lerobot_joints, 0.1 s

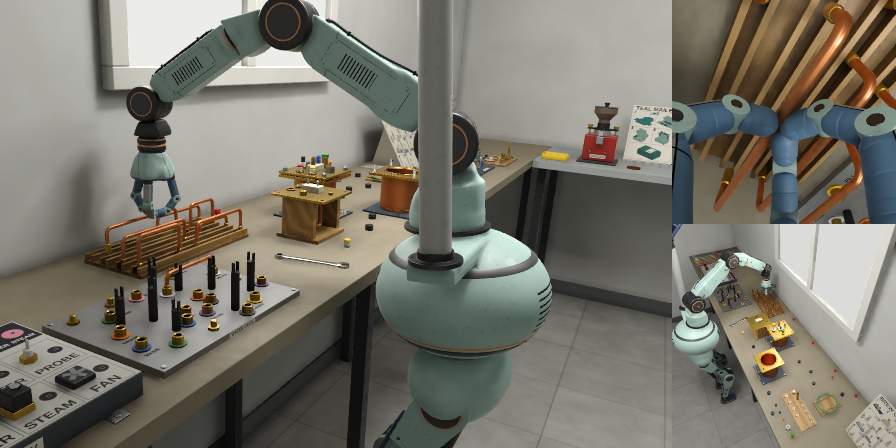R joints -15 47 73 -2 55 -163, 586 160 930, 0 -1 -100, -100 1 0, 1, tips 0 -13 131, 5 3 132, -6 4 132. Torso joints 303. Base. Camera -363 1100 1306, 45 -85 -28, -88 -48 5
{"j1.pos": -15.2, "j2.pos": 46.6, "j3.pos": 73.3, "j4.pos": -2.2, "j5.pos": 54.7, "j6.pos": -163.1, "grip.pos": 1, "thumb_x.pos": 0.0, "thumb_y.pos": -13.1, "thumb_z.pos": 131.1, "index_x.pos": 4.8, "index_y.pos": 3.5, "index_z.pos": 131.8, "middle_x.pos": -5.7, "middle_y.pos": 3.8, "middle_z.pos": 131.5, "t1.pos": 303.5, "forward.pos": 0.0, "left.pos": 0.0, "turn_left.pos": 0.0}

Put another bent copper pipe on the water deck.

{"j1.pos": -16.2, "j2.pos": 41.6, "j3.pos": 76.1, "j4.pos": -2.2, "j5.pos": 57.0, "j6.pos": -157.1, "grip.pos": 6, "thumb_x.pos": 0.0, "thumb_y.pos": 3.1, "thumb_z.pos": 119.4, "index_x.pos": -15.6, "index_y.pos": -9.4, "index_z.pos": 109.0, "middle_x.pos": 14.0, "middle_y.pos": -8.4, "middle_z.pos": 110.3, "t1.pos": 303.5, "forward.pos": 0.0, "left.pos": 0.0, "turn_left.pos": 0.0}
